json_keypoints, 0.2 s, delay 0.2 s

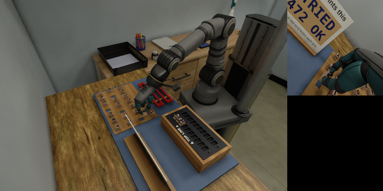R 486 170 80, 1 -1 -100, 97 23 1, 0, tips 19 27 104, 17 51 105, 4 28 69. Base. Camera 601 609 550, -19 -73 -65, -96 27 -1
{"arm": {"points": [484.3, 171.3, 199.6, 475.8, 167.6, 79.6, 495.7, 172.3, 79.8], "thumb": [18.8, 26.7, 104.3], "index": [17.4, 51.4, 105.3], "middle": [4.5, 28.1, 69.1]}, "base": [0.0, 0.0, 0.000]}

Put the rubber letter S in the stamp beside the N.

{"arm": {"points": [406.8, 251.0, 252.0, 403.7, 240.9, 132.0, 423.2, 245.5, 132.8], "thumb": [19.0, 31.2, 103.0], "index": [17.1, 46.5, 103.6], "middle": [4.5, 28.2, 69.1]}, "base": [-0.1, 0.0, 0.000]}
